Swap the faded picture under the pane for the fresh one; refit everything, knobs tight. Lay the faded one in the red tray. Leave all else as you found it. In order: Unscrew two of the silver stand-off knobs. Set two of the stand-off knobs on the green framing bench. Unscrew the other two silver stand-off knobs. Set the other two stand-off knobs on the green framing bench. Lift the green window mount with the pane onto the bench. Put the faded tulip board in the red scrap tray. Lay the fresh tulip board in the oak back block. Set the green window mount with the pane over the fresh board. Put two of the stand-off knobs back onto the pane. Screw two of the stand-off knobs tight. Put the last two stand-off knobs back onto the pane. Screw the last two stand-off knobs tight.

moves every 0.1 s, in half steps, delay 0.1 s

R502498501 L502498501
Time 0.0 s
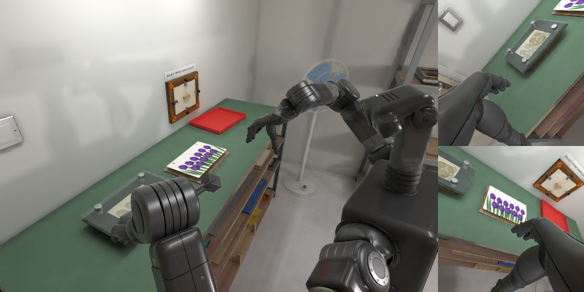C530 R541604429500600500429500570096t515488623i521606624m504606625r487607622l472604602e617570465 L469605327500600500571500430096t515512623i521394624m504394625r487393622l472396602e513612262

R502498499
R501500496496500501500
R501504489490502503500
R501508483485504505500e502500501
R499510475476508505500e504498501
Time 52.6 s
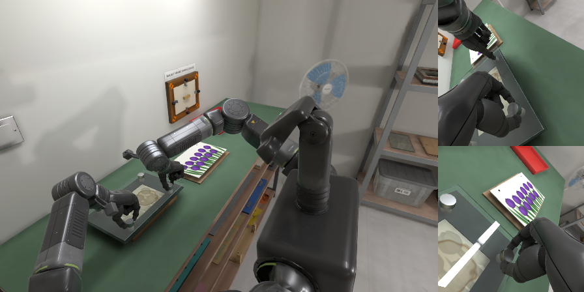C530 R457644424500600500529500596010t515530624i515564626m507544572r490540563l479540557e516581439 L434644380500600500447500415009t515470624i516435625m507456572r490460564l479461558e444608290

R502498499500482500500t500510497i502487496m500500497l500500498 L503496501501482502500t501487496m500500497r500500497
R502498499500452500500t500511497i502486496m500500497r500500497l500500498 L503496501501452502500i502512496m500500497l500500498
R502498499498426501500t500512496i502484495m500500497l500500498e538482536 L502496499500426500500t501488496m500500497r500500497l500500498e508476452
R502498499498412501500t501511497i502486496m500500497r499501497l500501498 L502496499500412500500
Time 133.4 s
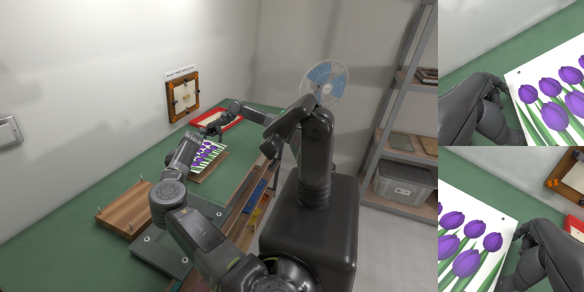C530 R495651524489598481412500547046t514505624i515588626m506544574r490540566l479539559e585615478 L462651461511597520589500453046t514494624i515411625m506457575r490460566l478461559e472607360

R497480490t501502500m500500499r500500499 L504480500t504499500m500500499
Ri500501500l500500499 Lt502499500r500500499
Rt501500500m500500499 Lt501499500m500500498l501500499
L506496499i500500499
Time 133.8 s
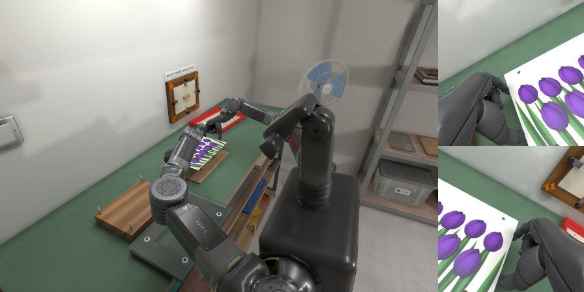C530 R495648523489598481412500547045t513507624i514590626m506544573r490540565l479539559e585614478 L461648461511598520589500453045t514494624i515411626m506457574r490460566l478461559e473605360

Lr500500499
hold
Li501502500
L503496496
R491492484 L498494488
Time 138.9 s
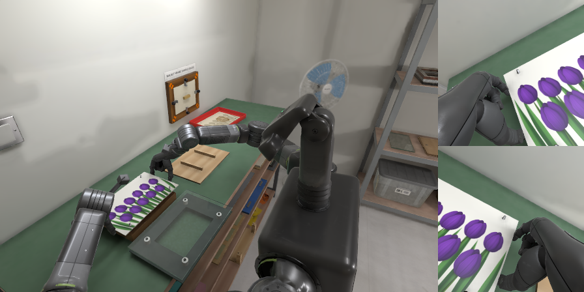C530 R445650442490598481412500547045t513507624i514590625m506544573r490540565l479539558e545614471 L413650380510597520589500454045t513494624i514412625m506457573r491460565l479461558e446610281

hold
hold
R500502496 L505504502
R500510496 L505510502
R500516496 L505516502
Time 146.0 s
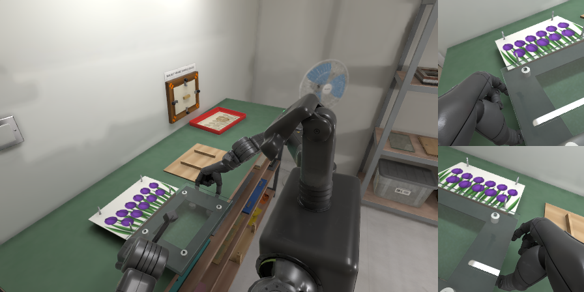C530 R492650421482593467412500548046t514505625i515588626m507544574r490540566l478539559e581616478 L455651353518593532588500453046t511495624i513412625m506456573r490460565l479461558e463612246

Rt501499500i500499500
R500496496t502500500m500500499
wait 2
R493488499 L497488506
R482478505 L488478511
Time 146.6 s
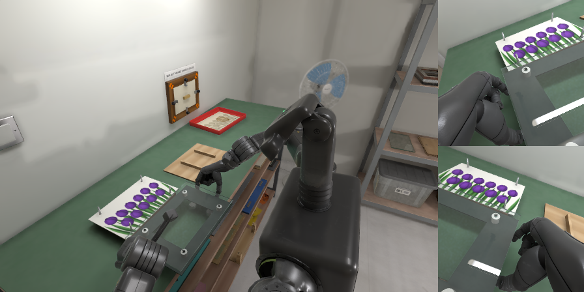C530 R492650421482593467412500548046t513505624i514588625m507544573r490540565l479539559e581616478 L455650353518593532588500452046t511495624i513412625m506456573r490460565l479461558e463612246

R466468514e475482500 L472468520
R452462521 L458464527502500499500e479486525
R437464530 L442466536e474484537
R426472536499498498500 L433472541
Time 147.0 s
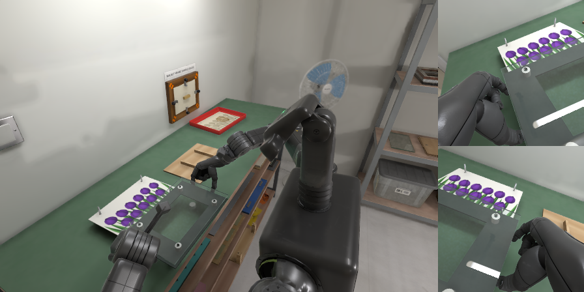C530 R488646423482593467412500548046t513505624i514587625m507544573r490540565l479539559e577613478 L451646355518593532588500453046t511495624i513412625m506456573r490460565l479461558e461611249

R423482538 L430482543500500500500
R419490539 L426488545
R419492539498498501500 L425492546502498499500
R419494539 L426494545
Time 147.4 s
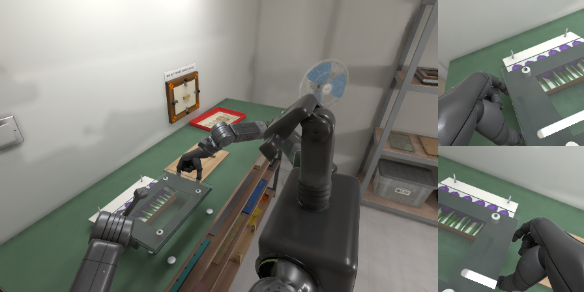C530 R472642432484593467412502548046t512505624i514587625m507544573r490540565l479539559e568613478 L435642364518593532588499453046t512495624i514412625m506456573r490460565l479461558e455609258

R419492539500498500500 L426496545e475494555
R421494539 L428496544500500500500
R430496534e448496485 L435498540
R440502528499498503500e456498485 L446502534
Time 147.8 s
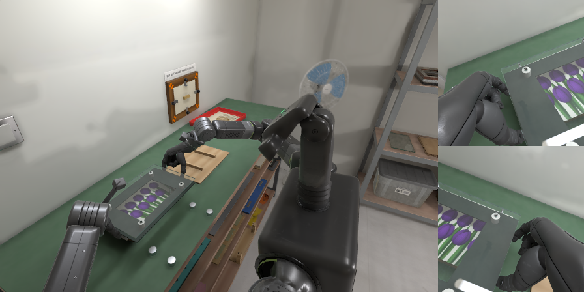C530 R456642441485593467412503547046t513505624i514587625m507544573r490540565l479539559e557614475 L420643372519593532589498454046t512495624i514412625m506456573r490460565l479461558e450609268

R456504519 L461504525503498501500
R470506512 L477506517
R482504505 L488504511
R491502500 L495502507
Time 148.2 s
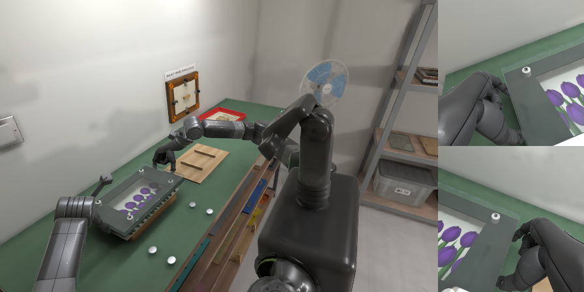C530 R446644446485593466411503546046t513505624i514588625m507544573r490540565l479539559e551614473 L411644377519593533589498455046t512495624i514412625m506456573r490460565l479461558e448610274

R496498497
hold
hold
hold
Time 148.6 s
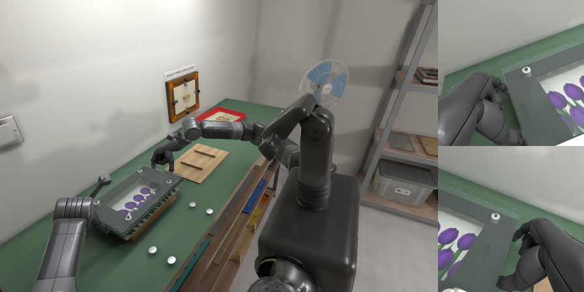C530 R445645447485593466411502546046t513505624i514588625m507544573r490540565l479539559e550614473 L409645377519592533589498455046t512495624i514412625m506456573r490460565l479461558e448610275

R502498495 L505498504
R502502495 L504500503
R502506495 L504504503501502502500
R500506496 L504504503
R500506496 L506506503
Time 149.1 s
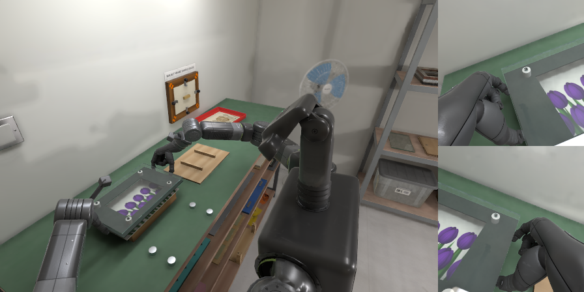C530 R445646446485593466411502546046t513505624i514588625m507544573r490540565l479539559e550615473 L409646377519593533589498455046t512495624i514412625m506456573r490460565l479461558e448611275

R500506496 L506504503500500500500
R502502495
L504498503
hold
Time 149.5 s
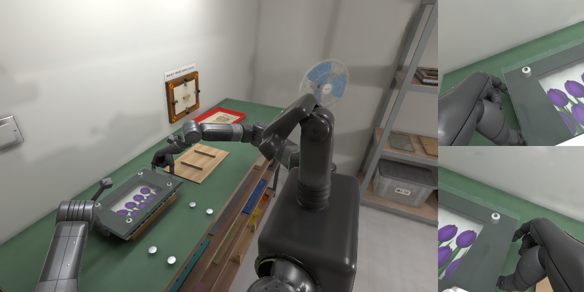C530 R445648447485593466411502546046t513505624i514588625m507544573r490540565l479539559e550616473 L409648377518593532589498455046t512495624i514412625m506456573r490460565l479461558e448611275

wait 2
R500498496 L506498503
R500504496 L506502503
R500508496 L506506503
R502506495 L504506503
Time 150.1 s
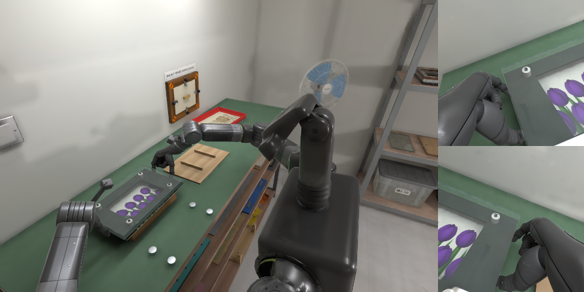C530 R445648447485593466411502546046t513505624i514588625m507544573r490540565l479539559e550616473 L409649377518593532589498455046t512495624i514412625m506456573r490460565l479461558e448612275

R502502495 L504502503
hold
hold
hold
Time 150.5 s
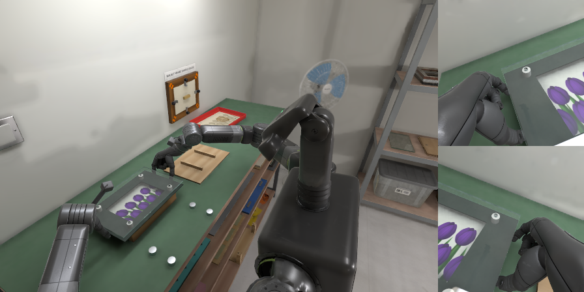C530 R445650446485593466411502546046t513505624i514588625m507544573r490540565l479539559e550617473 L409650377518593533589498455046t512495624i514412625m506456573r490460565l479461558e448613275

R500498496 L504500503
R500504496 L504504503
R502508495499498503500 L505508502
R502510495 L506508503
R502506495 L506506503
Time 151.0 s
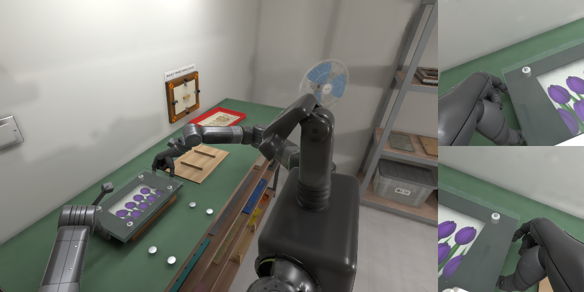C530 R445652446485593466411502546046t513505624i514588625m507544573r490540565l479539559e551618473 L409652377518593532589498455046t512495624i514412625m506456573r490460565l479461558e448613275

R500502496 L505502504
R500498496500500500500
hold
hold
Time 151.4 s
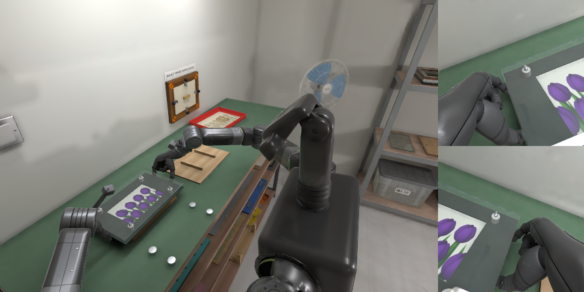C530 R445654446484593466411501546046t513505624i514587625m507544573r490540565l479539559e551619473 L410654377518593533589498455046t512495624i514412625m506456573r490460565l479461558e448614275

R501496497t502502500i501497500m500500499r500500499 L503496501t503498500i501502500
R503496501t502504500i501495500l500500499 L502496499t503496500i501505500m500500499r500499499
R505496504t502502500i501498500 L499496494t503498500i501502500
R507494508t502497500i501505500m500500501r500500501l500500501 L497496490501500502500t503503500i501496500m500500501r500500501l500500501
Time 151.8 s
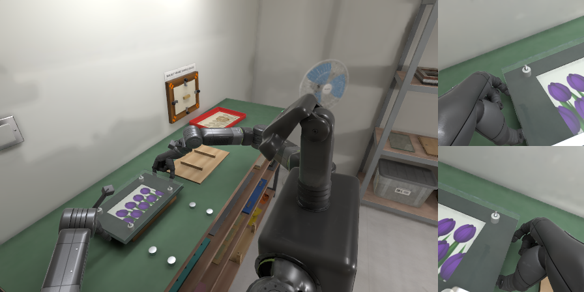C530 R445654447484593466411501546043t513506624i514585625m507544572r490540564l479539558e551619473 L409654377518593533589498455044t513494624i514414625m506456572r490459564l479461558e448614275

R508490511t502493500i501509500m500500502r500500502 L495490487t502507500i501492500m500500502
R509482513i500508500 L497482486i500493500
R511466512t500496500 L497464486t500504500m500500501r500500501
R512452509t500503500i500496500 L500450487500502500500t500497500i500503500
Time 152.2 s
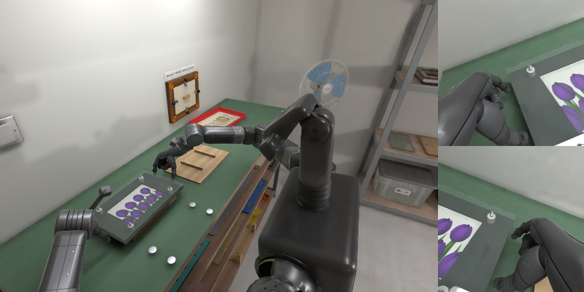C530 R446652449484593466411501546054t515500624i515594625m507544574r490540566l479539559e552618473 L408652375518593533589499455053t515500624i515406625m506456574r490460565l478461559e448614273

R519442492504496500500t500510500i500490500e505468504 L517440489496506502500t500490500i500510500
R530442472510492497500t500512500i500488500 L540442490491510505500t500488500i500512500e502468495
R552454445517486493500t500511500i500488500 L573454492485516510500t500489500i500512500e504466491
R570468423522480490500t500511500i500488500 L599468489480522513500t500489500i500512500e506468490
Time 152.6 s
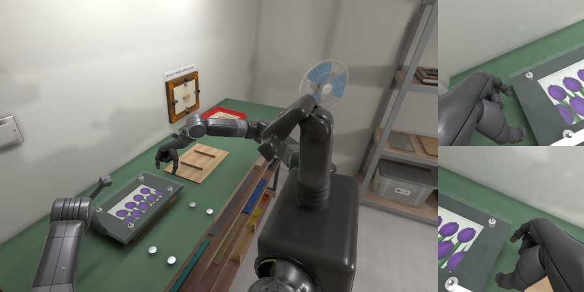C530 R450642448485594469410501544041t515509624i515584625m507544574r490540566l479539559e554613474 L411642373518594530587499452040t515491624i515415625m506456574r490460566l478461559e449610271

R580484409525476491500t500510500i500495500 L619484488477526517500t500491500i500505500
R583492405527474492500t500498500i500498500 L625494487477530517500t500498500i500505500
R581510406527476492500t500501499i500494499m500500499r500500499 L620508487477528517500t500498500
R574526414526478493500t500501500i500497500m499500500r499500500 L610524488479526516500t500499500i500503500
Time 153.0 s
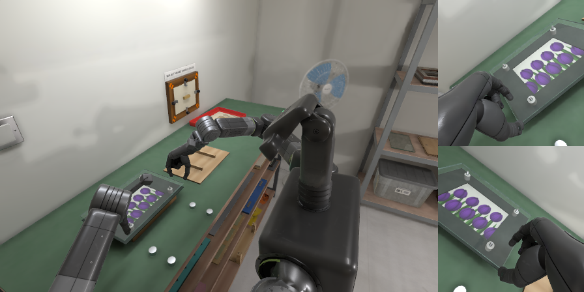C530 R465639432494598483405500530026t515519625i515575626m507544574r490540566l479539559e556608475 L432638370510598514578501438025t515481624i515425626m506456574r490460566l478461559e450604269

R561550428519482494500t500502500 L593546491485522515500t501493499i501507499m500500498r500500498l501500499e497500511
R548560446515486494500t500506499i500495499m500500499r500500499l500500499 L571560493490518510500t500499500i500501500m500500501r500501500l501500500
R530556468510492497500t500501500i500499500m500500501r501500500l500500501 L543556495494510506500t499500500m500500501r500500501
R516538482504494500500t500504500i500496500m501500500l501500500e496510497 L524542498495506503500t499501500i499497500r500500501l500500501
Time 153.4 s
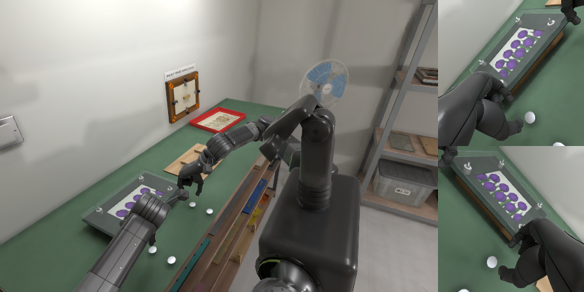C530 R478649417500600499401500517021t515521624i515569625m506544573r490540565l479539559e554609474 L452648367501600502567501426020t515478624i516430625m506457574r490460566l479461559e449604271

R507520492t500500501i500503501m500500501r500500501l500500501 L509522500498502501500
L504506500
Rt500499500i500503500
Lt500501500
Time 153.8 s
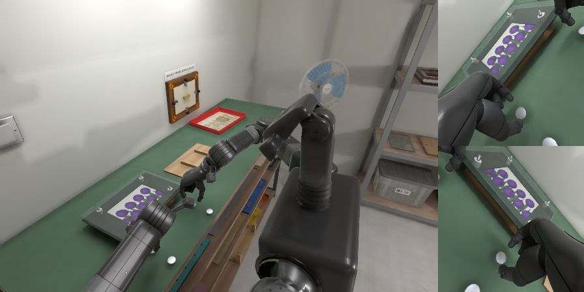C530 R479653416500600500401500515021t515522625i515572626m506544574r490540566l478539560e553611474 L453653367500600500566500425021t515478624i515428625m506456574r490460566l479461560e449607272

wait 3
R501502502 L502502499
R500508500 L501508497
R500518500 L501518497
R500522500 L501522497
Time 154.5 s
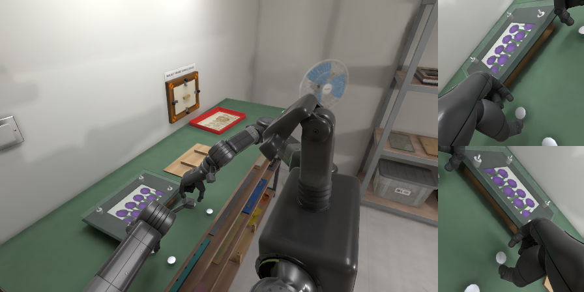C530 R479653416500600500401500515022t515521624i515572625m506544574r490540566l478539560e553611474 L453653367500600500566500425022t514479624i515428625m506456574r490460566l479461560e449607271

R500524500 L502524499
R500524500t500503500i500497500 L502524499t500498500i500502500
R502520499502500499500t500505500i500495500 L502518499t500495500i500504500
R502514499t500505500i500495500 L502512499i500504500
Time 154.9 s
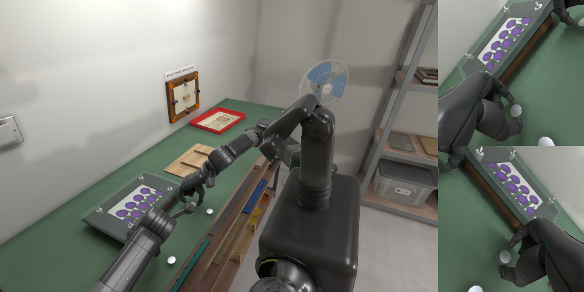C530 R479658416500600500401500515022t515521624i515572625m506544574r490540566l478539560e553614474 L453658367500600500566500425022t514479624i515428625m506456574r490460566l479461560e449610271

Rt500504500i500495500 L502506499t500496500i500504500
Rt500504500i500495500 Lt500497500i500504500
Rt500504500i500494500 Lt500497500i500504500
Rt500504500i500494500 Lt500497500i500505500
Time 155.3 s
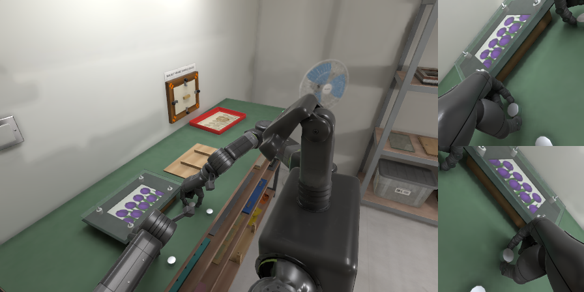C530 R479660416500600500401500515012t515528624i516566626m506544574r490540566l478539560e553615474 L453660367500600500566500425014t515473624i515433625m506456574r490460566l479461560e449611271

Rt500502499i500496498 Lt500496500i500505500
Rt500507498i501492497m500500498r500500498l501500498 Lt500499500i500502500
Rt501511496i502489496m500500497r500500497 Lt501495499i501506498m500500498r500500499l500500499
Rt501512497m500500497r500500497l501500497 Lt501490497i501510496m500500497r500500497l501500497
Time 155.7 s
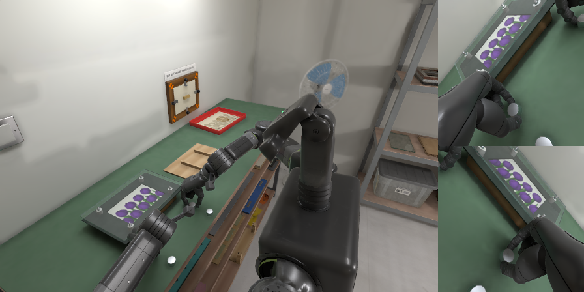C530 R479660416500600500401500515010t515528624i515563625m506544574r490540566l479539559e553615474 L453660367500600500566500425011t515472625i515435626m506456574r490460566l479461560e449611271

Rm500500497r500500497 Lt501489497i501510497m500500497
R502492499m500500497r500500497l501500497 L500492500t501488497i501510497m500500497r500500497l501499497
R500484500m500500497r500500497 L500482500500498500500m500500497r500500497l501500497
R493464504500496500500m500500497r500500497l500500498 L493462504500494500500m500500497r500500497l500500498
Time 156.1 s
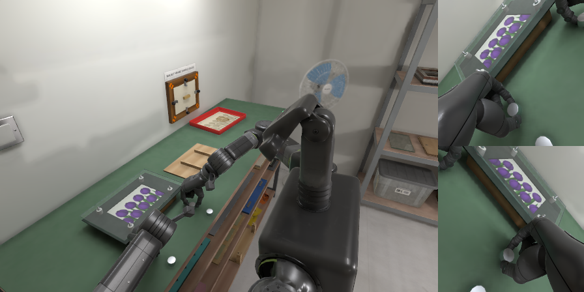C530 R479660416500600500401500515009t515530624i516563625m506544570r490540562l479539556e553615474 L453660367500600500566500425009t515471624i515436625m506456571r490460563l479461557e449611271

R484440509500492500500m500500497r500500497l500500498 L485440510500488500500m500500497r500500497l500500498
R467422515500484500500 L469422519498478501500e491454530
R449416523500476500500m500500497r500501498l500501498 L454416529498466501500m500500497r500499497l500499498e489448551
R430424534498468501500 L435424540500454500500e488456566
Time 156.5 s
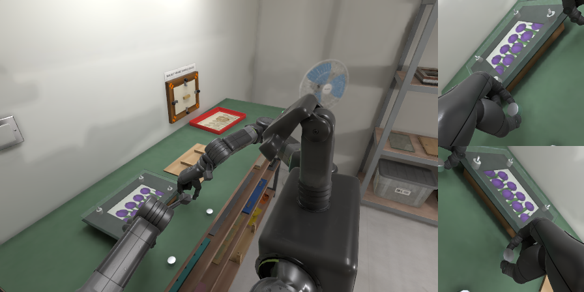C530 R475650417500600501400500510009t515530624i516563625m506544566r491540558l479539553e552610474 L450650369500600500572500430009t515470624i515436625m507456567r490460559l479461554e448606274

R414442542498460501500 L418442549500444500500m500500497l500499498e489464584
R400464547500452500500m500501498r499501499l500501499 L404466554500434500500r500499499e490472594
R395482550501448502500 L400484559499430503500e494480606
R395494550501448502500 L400494559499428503500m500499499r499499499l500499499e499490612
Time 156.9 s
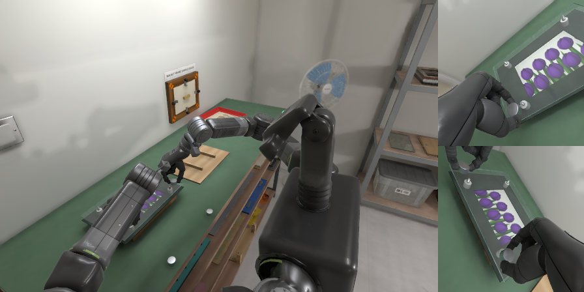C530 R461639424501600500401501488009t515530624i516563625m506544564r491540557l479540552e547606471 L437639377501600500589499455009t515470624i515436625m507456564r490459557l478459552e446598290

R397498549501452502500r500502499l500501499 L404496557499432503500e507494617
R406498544501456502500 L410500551501436502500e514500613
R418500538501460502500 L419502544499444503500r500498499e520504608
R428502535501464502500 L430506538499450503500e526508602
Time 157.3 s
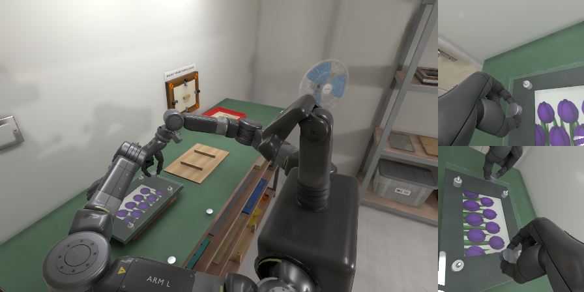C530 R440638434501600500410501456010t515530624i516563625m506545562r490542556l478542551e532608463 L417637388501600499600499501010t515470624i515436625m507455563r490458556l478458551e447596312

R445510528501472502500 L448510530499462503500e526510586
R462514518502482504500 L463514520501472502500
R481514511501490502500 L480516509501484502500
R495512503 L492514502
